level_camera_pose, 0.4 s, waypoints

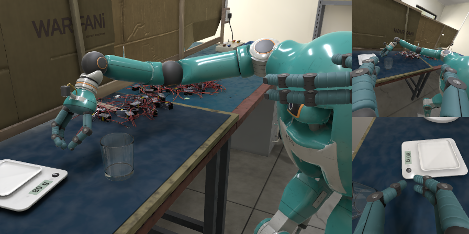R -280 374 741, -22 74 -64, -94 0 34, 14, tips 0 -16 145, 12 14 146, -12 14 146. L 200 117 467, -51 10 85, 84 -16 52, 126, tips 0 75 145, 12 -74 147, -12 -74 147. Camera 1277, 0 38 93, 100 0 0
R430593435478574436406500534014t500500500i500500500m500500500 L550529367449510585584484552126t500500500i500500500m500500500

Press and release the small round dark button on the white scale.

R430594431477574436406500534015t500499500i500501500m500501500
